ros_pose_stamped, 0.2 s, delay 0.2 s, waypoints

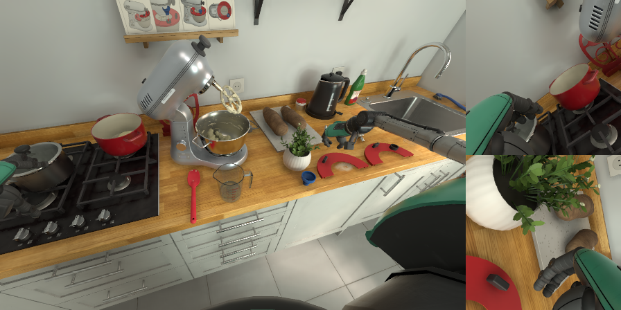R 486 -640 1007, 5 -45 -89, 91 39 -15, 23, tips 15 28 124, 23 66 125, 6 66 125, -10 40 66, -22 39 60. L 479 305 1165, 42 -5 -90, -90 8 -43, 96, tips 15 12 123, 21 -106 124, 4 -106 125, -13 -107 122, -28 -104 102. Base. Head -21 43. Camera 78 -29 1514, 68 -25 -69, -35 -94 0
right_pose: {position: {x: 0.4861, y: -0.6402, z: 1.0070}, orientation: {x: 0.521, y: 0.822, z: -0.182, w: 0.144}}
right_gripper: {position: 0.0231}
right_thumb: {thumb_x: 0.0148, thumb_y: 0.0278, thumb_z: 0.1243}
right_index: {index_x: 0.0234, index_y: 0.0659, index_z: 0.1254}
right_middle: {middle_x: 0.0065, middle_y: 0.0659, middle_z: 0.1252}
right_ring: {ring_x: -0.0099, ring_y: 0.0400, ring_z: 0.0663}
right_little: {little_x: -0.0216, little_y: 0.0389, little_z: 0.0597}
left_pose: {position: {x: 0.4791, y: 0.3051, z: 1.1646}, orientation: {x: -0.658, y: 0.721, z: -0.165, w: 0.145}}
left_gripper: {position: 0.0960}
left_thumb: {thumb_x: 0.0151, thumb_y: 0.0120, thumb_z: 0.1231}
left_index: {index_x: 0.0211, index_y: -0.1056, index_z: 0.1242}
left_middle: {middle_x: 0.0040, middle_y: -0.1062, middle_z: 0.1253}
left_ring: {ring_x: -0.0126, ring_y: -0.1069, ring_z: 0.1215}
left_little: {little_x: -0.0281, little_y: -0.1044, little_z: 0.1022}
base: {forward: 0.0000, left: 0.0000, turn_left: 0.000}
head: {pan: -0.358, tilt: 0.758}

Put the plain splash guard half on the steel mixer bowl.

right_pose: {position: {x: 0.4762, y: -0.6494, z: 0.9910}, orientation: {x: 0.498, y: 0.828, z: -0.202, w: 0.162}}
right_gripper: {position: 0.0230}
right_thumb: {thumb_x: 0.0146, thumb_y: 0.0280, thumb_z: 0.1244}
right_index: {index_x: 0.0234, index_y: 0.0661, index_z: 0.1255}
right_middle: {middle_x: 0.0065, middle_y: 0.0661, middle_z: 0.1252}
right_ring: {ring_x: -0.0100, ring_y: 0.0400, ring_z: 0.0668}
right_little: {little_x: -0.0204, little_y: 0.0387, little_z: 0.0594}
left_pose: {position: {x: 0.4789, y: 0.3052, z: 1.1650}, orientation: {x: -0.658, y: 0.721, z: -0.164, w: 0.145}}
base: {forward: -0.0002, left: 0.0000, turn_left: 0.000}
